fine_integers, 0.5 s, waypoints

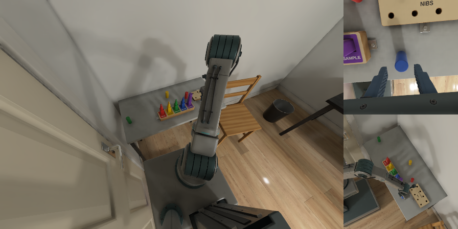R 491 -318 98, -1 0 -100, 7 -100 0, 46. Base. Head -19 55. Camera -9 127 774, 54 -18 -82, -32 -95 0
49129,-31804,9769,-31361,-1140,109,4619,0,0,0,-3303,9662

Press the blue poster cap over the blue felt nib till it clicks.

48824,-31878,6232,-31368,-1131,103,4619,1,0,1,-3300,9662
